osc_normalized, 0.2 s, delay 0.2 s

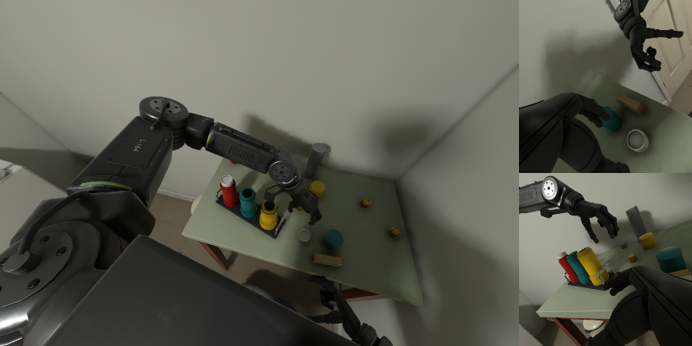R 198 -88 102, -17 92 -34, 98 18 0, 77, tips 13 -6 105, 20 84 105, 5 84 105, -8 34 55, -18 32 50. L 393 -1 156, -1 0 -100, 13 99 0, 58, tips 13 -4 104, 20 -75 105, 5 -74 105, -8 -34 55, -18 -33 50. Base. Head 23 52. Camera 121 29 676, 57 24 -78, 39 -92 0

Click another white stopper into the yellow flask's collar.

[0.000, 0.000, 0.000, 0.000, 0.000, 0.000, -0.91, 0.000, 0.000, 0.000, 0.000, 0.000, 0.000, 0.000, 0.000, 0.000, 0.000, 0.000, 0.000, 0.000, 0.000, 0.000, -0.005, -0.028, -0.187, 0.000, 0.000, 0.000, -0.44, 0.000, 0.000, 0.000, 0.000, 0.000, 0.000, 0.000, 0.000, 0.000, 0.000, 0.000, 0.000, 0.000, 0.000, 0.000, 0.000, 0.000, 0.000, 0.000, 0.000]
